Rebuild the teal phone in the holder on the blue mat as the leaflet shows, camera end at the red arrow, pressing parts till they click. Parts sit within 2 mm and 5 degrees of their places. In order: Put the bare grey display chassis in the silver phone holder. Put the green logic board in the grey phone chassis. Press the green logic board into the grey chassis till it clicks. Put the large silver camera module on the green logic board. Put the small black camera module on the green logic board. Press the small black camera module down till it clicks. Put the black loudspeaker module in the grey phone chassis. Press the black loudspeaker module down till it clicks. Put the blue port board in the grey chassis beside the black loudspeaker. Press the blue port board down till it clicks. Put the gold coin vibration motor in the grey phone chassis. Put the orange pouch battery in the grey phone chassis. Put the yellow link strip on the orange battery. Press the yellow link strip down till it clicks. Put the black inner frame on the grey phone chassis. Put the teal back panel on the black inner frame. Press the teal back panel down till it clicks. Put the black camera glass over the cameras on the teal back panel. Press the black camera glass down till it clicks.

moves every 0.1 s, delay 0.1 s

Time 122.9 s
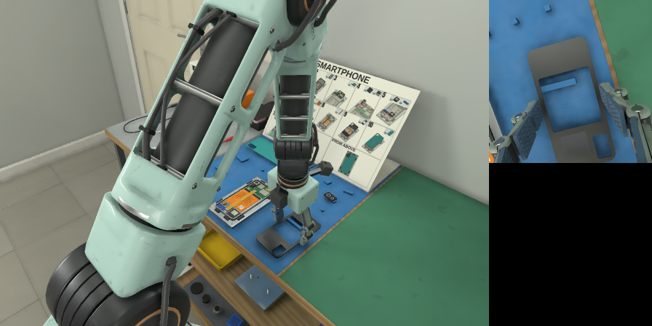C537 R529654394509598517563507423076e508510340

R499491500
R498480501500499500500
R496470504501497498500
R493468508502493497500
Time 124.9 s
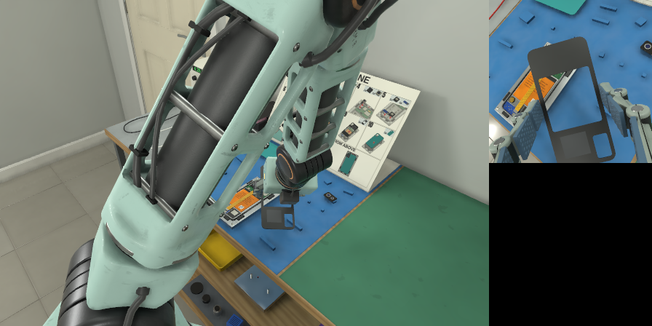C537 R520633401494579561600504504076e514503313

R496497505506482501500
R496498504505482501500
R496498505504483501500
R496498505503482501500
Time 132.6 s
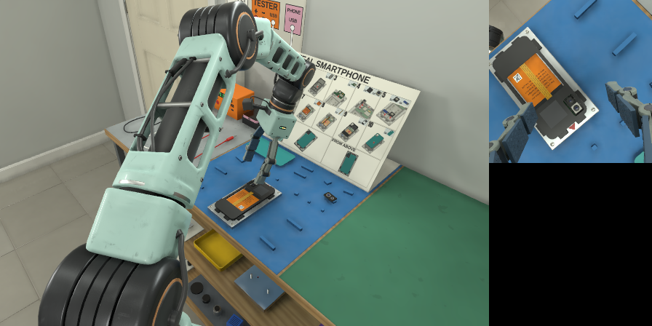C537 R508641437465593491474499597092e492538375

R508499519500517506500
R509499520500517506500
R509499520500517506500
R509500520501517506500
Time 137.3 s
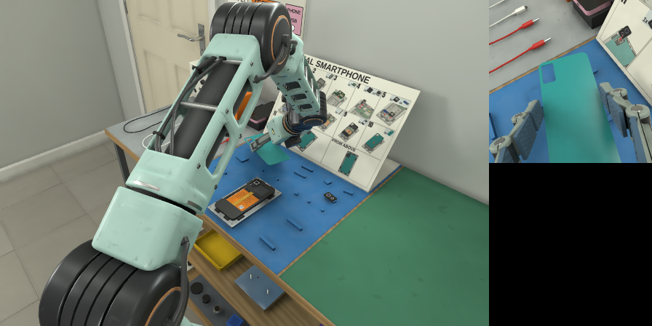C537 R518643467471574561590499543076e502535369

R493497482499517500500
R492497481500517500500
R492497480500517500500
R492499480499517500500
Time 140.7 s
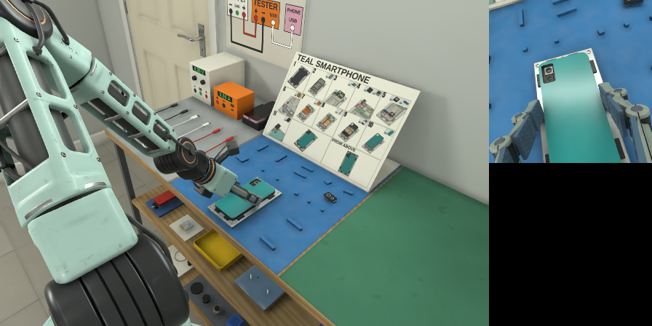C537 R500651421550574545568499427077e425527358

hold
hold
hold
R500496500
R500493500
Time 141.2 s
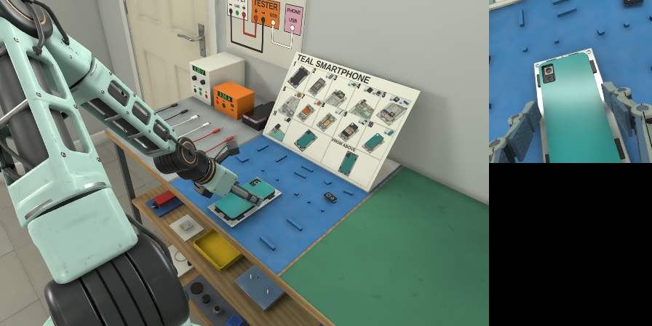C537 R500650421550574545568499427083e425527358

R500495500
R500499500501500500460
R500501501501500500460
R501501500500500500460
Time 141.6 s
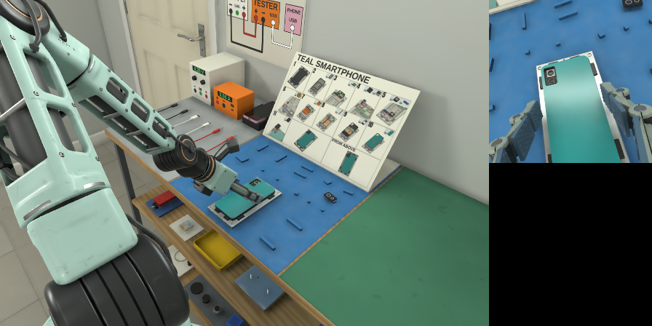C537 R500649421549574546568500427075e425526357

R501500500500500501460
R500500500500500501460
R500500500500500500460
R500501500500500500472
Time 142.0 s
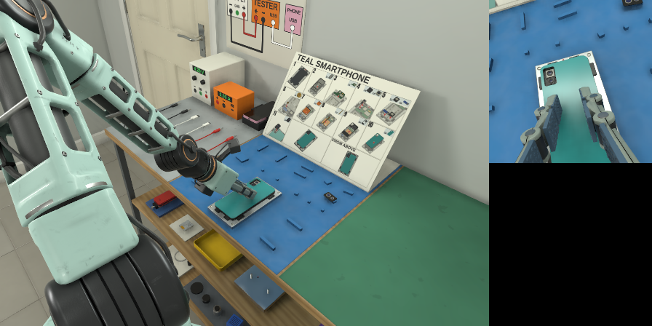C537 R500649421549574546568501427020e426526358

hold
hold
R499502500
R499504500
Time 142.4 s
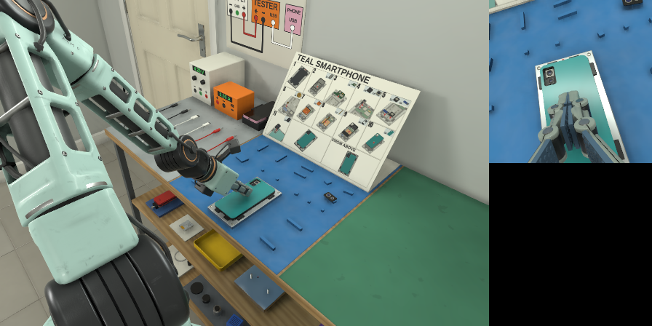C537 R500649421549574546568501427000e427526358

R500506500
R500506500
R500505500
hold
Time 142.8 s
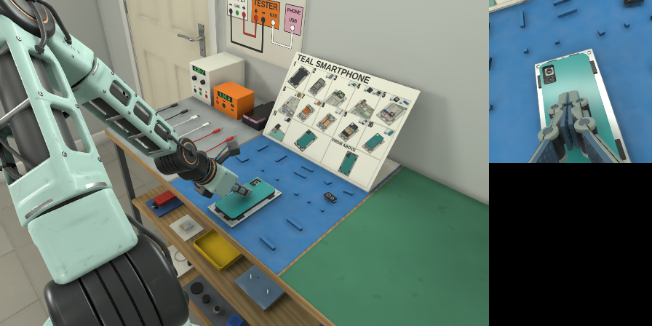C537 R500651421549574546568501427000e426527359

hold
R503496500
R508488500499499500532
R516484499500493500500
R522484498500487501500
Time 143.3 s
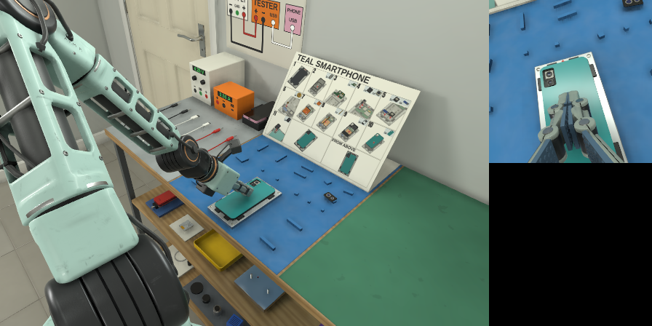C537 R502648421549574546568500427000e428525358

R524488499500484501500
R521491500500482501500
R519494500499482501500
R521494500499482500500
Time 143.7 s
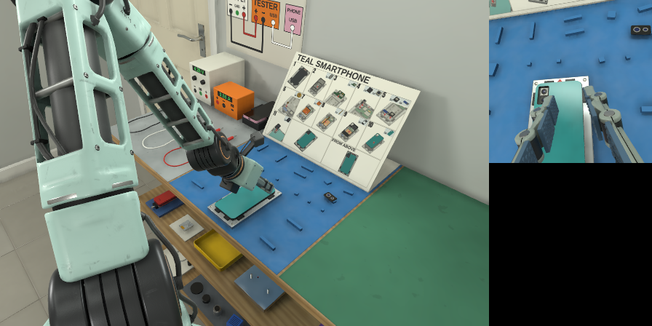C537 R511643421537574556583500444038e452514358

R523495499500482500500
R524496499500481501500
R525497500500481501500
R526498500500482501500
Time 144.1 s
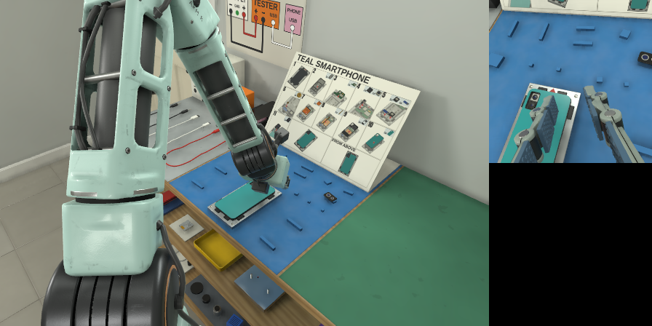C537 R521641420521575563595500469038e474510356

R525499500499482501500e544504492
R526499500499481500500
R526500499500482500500
R524501500500482500500
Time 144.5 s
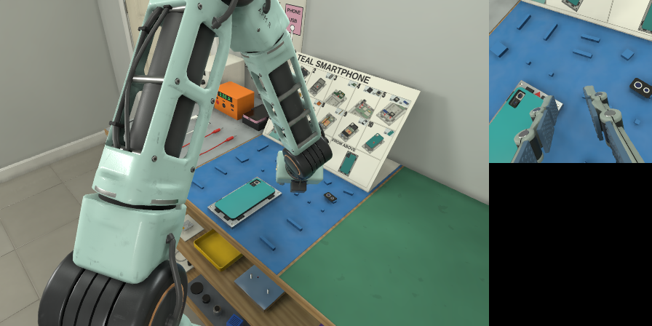C537 R533640420503575566600500496038e493512353

R525502500499482500500
R525503500499482500500
R523504500500482500500
R522504501500482500500
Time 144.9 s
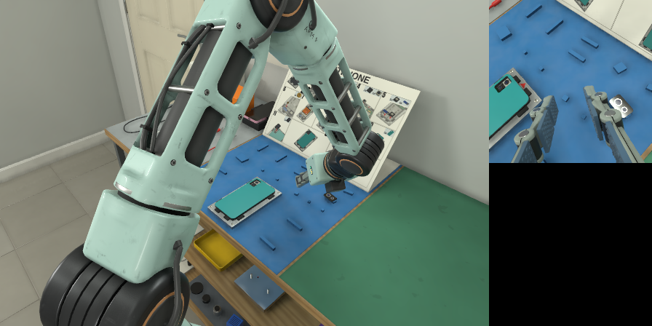C537 R544640420485576563597500524038e504519355

R523505501500482500500
R523508502500484500500
R524513503500489500500
R523517504500494499500
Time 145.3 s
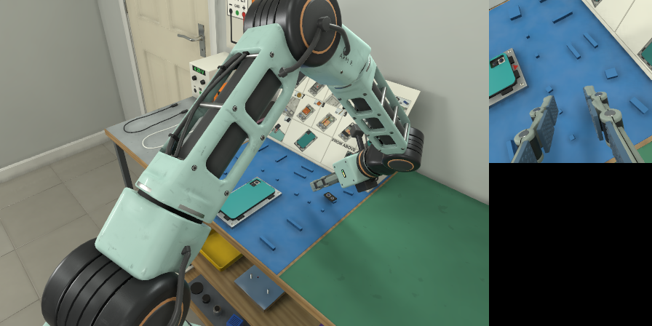C537 R554643421468576556587500549038e516531358

R515516504
R506513504501500500500
R501507502
R500502501
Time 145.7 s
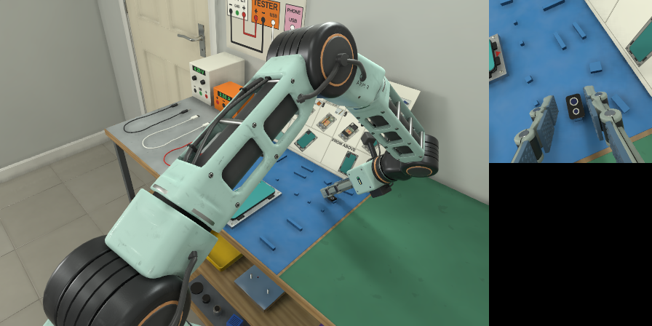C537 R561650422465577554584500554038e522541360

hold
hold
hold
R499504502
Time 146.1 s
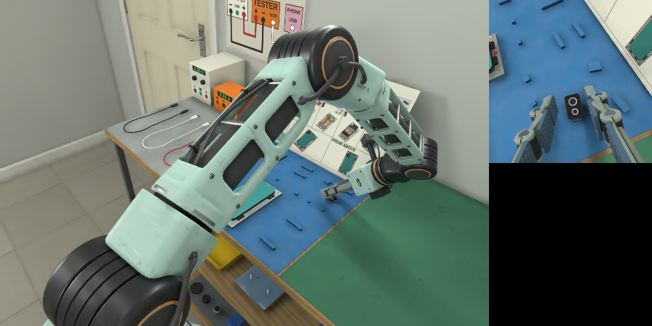C537 R561650423465576554584500554038e522541360

R498507503500499500492
R499508503
R500505501
R500502500
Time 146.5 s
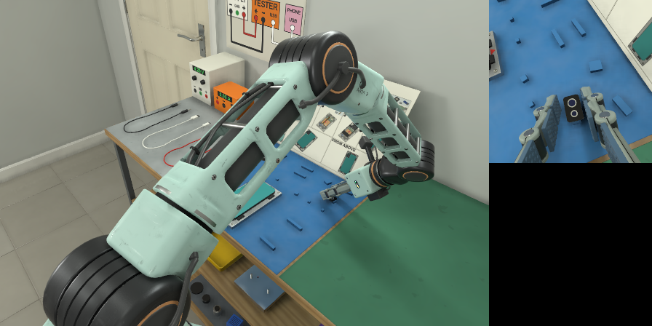C537 R560653424465576554584500554030e523543360

hold
R500500500500500500487
hold
hold
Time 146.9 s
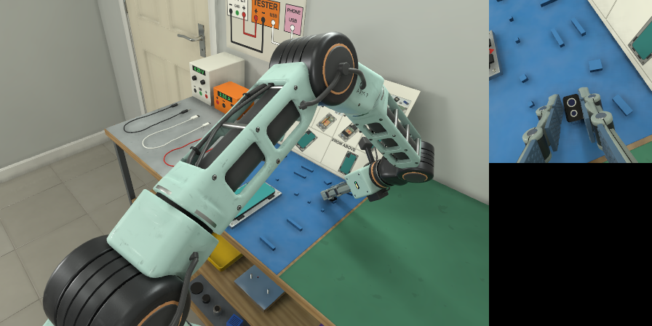C537 R560653424465576554584500554022e523543360

hold
hold
R500500500500500500494
hold
hold
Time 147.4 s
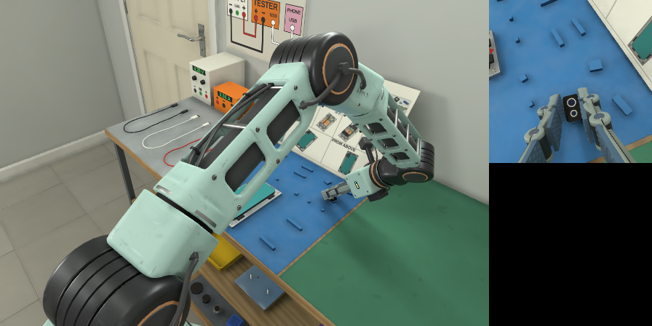C537 R560653424465576554584500554021e523543360

R497492500
R493483501500501500500
R485479504500505499500
R477480506500510500500
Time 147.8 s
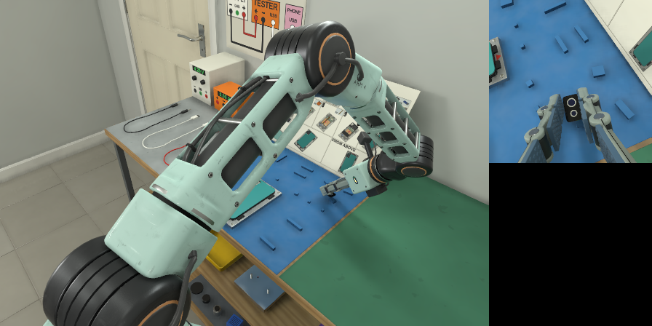C537 R558648424466576555585500553021e521540360

R476485505499514500500
R480490504499517500500
R482494504500518501500
R482495504500518501500
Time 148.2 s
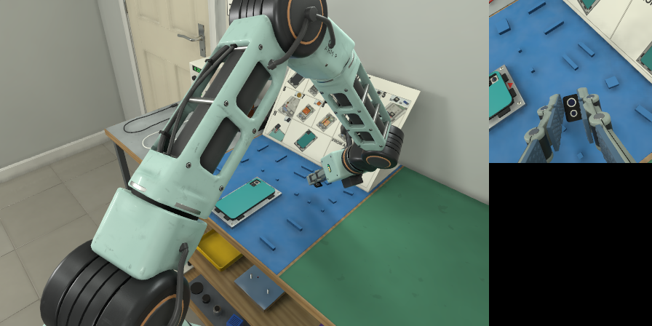C537 R549642426480576561595500532021e510527358

R481496504499518500500
R480496504499518500500
R479497504499518500500
R479498504500517500500
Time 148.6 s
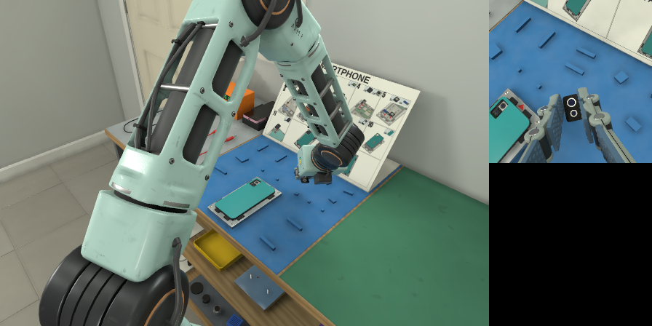C537 R540641428497576564600500505021e500517356

R478499505500518500500
R478499505499518500500
R479500505499518499500
R480501505500518499500
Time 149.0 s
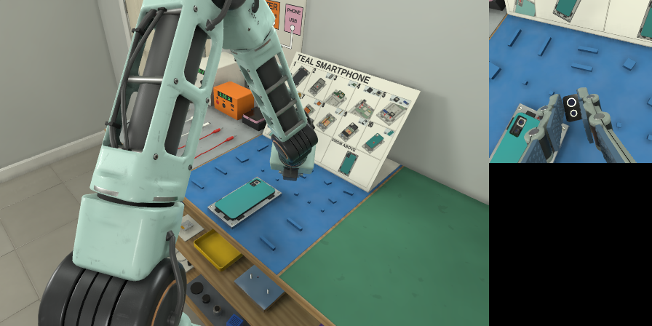C537 R531640430514577563597501478021e488512356

R480502504500519500500
R480502504500519500500
R481502505500518499500
R482503505500518499500
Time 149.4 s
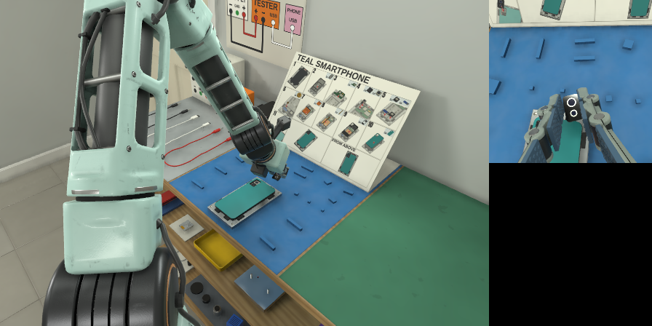C537 R522641432530577556588501452021e469513360

R482504505500519500500
R481506506500518499500
R478511506500513499500
R477515506501507499500
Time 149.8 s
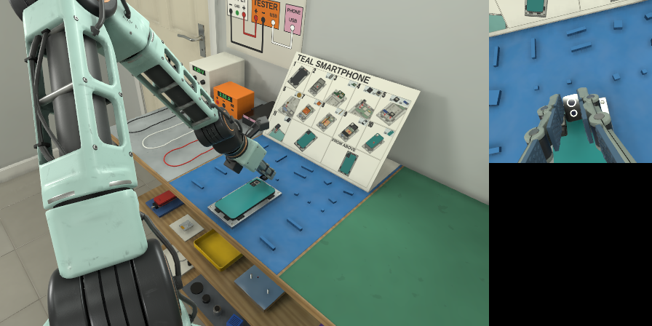C537 R513643434544577546572501431021e446520363

R485515504
R493513502500501500500
R497508501
hold
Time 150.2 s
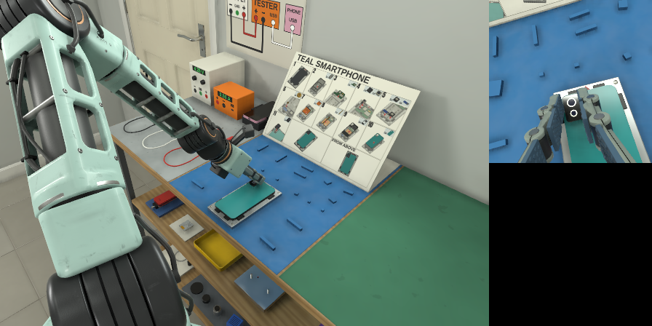C537 R507650436547577544569500427021e435528365

hold
hold
hold
R501500500500501500514
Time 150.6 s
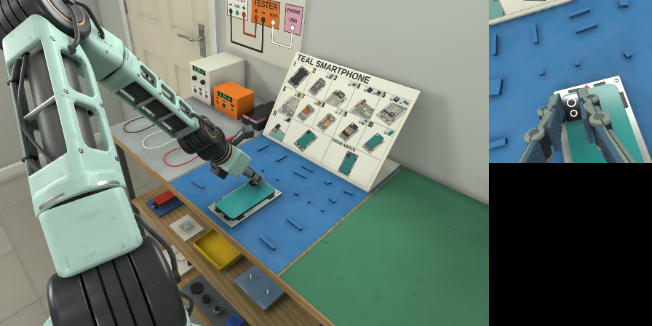C537 R507650436546577544569501427021e435529365

R501500500500501500507
hold
hold
hold
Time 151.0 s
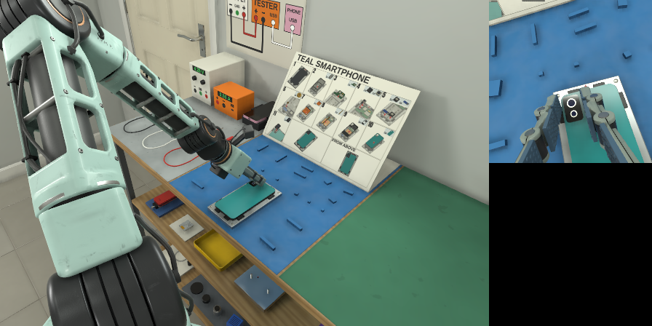C537 R507650436547577544568501427028e434529365

hold
R500498500
R500495500
R500496500
R500499500500500500472
R501501501
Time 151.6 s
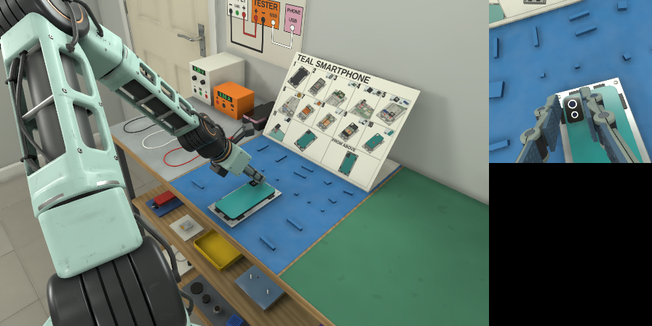C537 R507648436547577544568501427028e435528364

hold
R500503500
R500505500
R500505500
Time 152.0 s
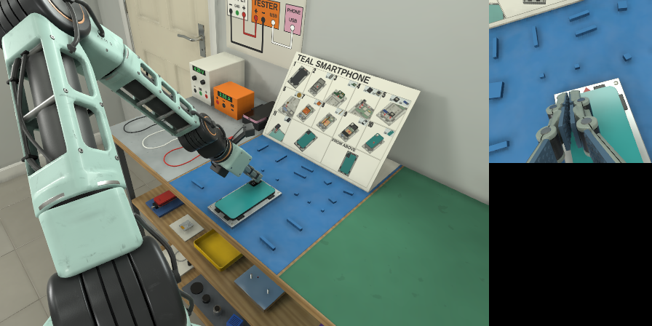C537 R508649436547577544568501427000e435529365

R500504500
R500503500
hold
hold
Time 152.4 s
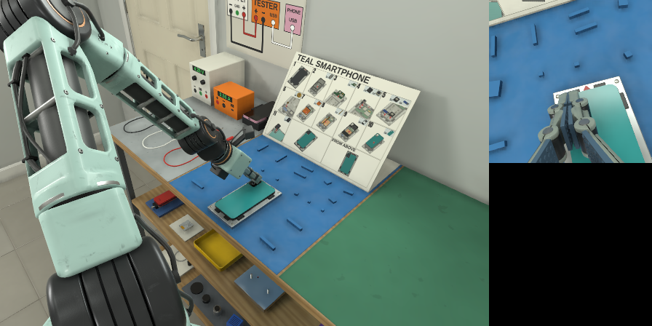C537 R508650436547577544568501427000e434530366

R499494499
R497483497500500500540
R491469492500500500540
R485462486500500500540
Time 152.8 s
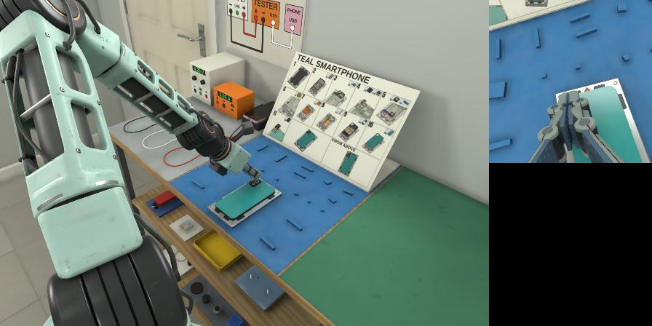C537 R506645435547577544568501427002e434527363

R483464484500500500540
R485471485500500500540
R490480490499501500540
R493487494499501500540
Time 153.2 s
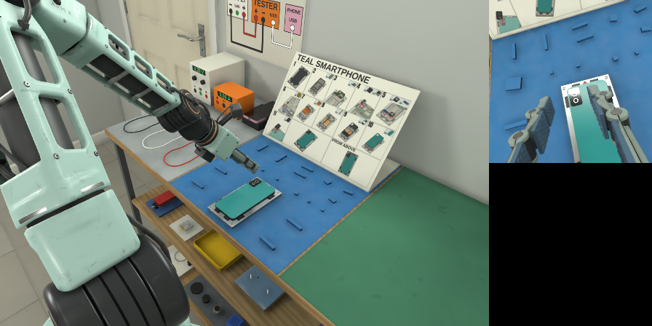C537 R500631428546577545568501427055e430516350

R496494498500500499538
hold
hold
R501500500
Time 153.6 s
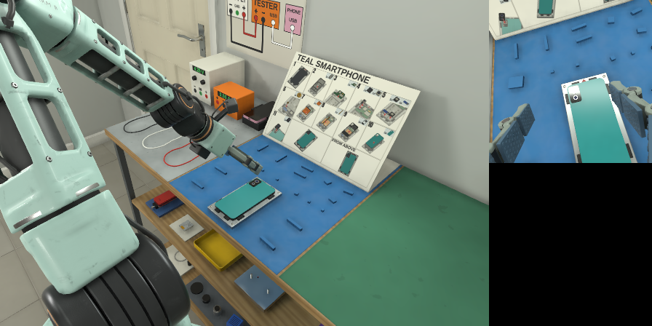C537 R498628427547577544568501427100e428514346

hold
hold
hold
hold
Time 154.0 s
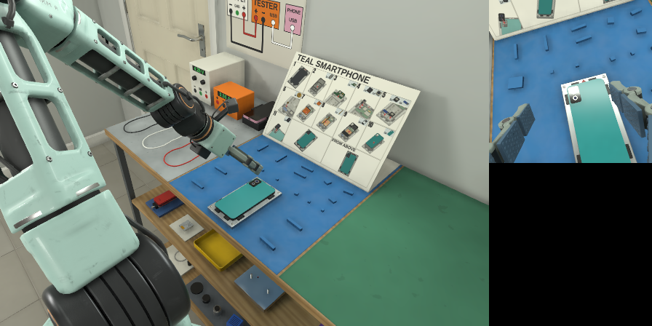C537 R498628427547577544568501427100e428514346

hold
hold
hold
hold
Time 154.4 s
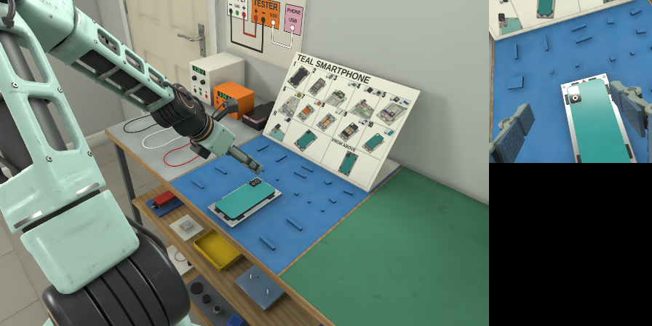C537 R498628427547577544568501427100e428514346

done
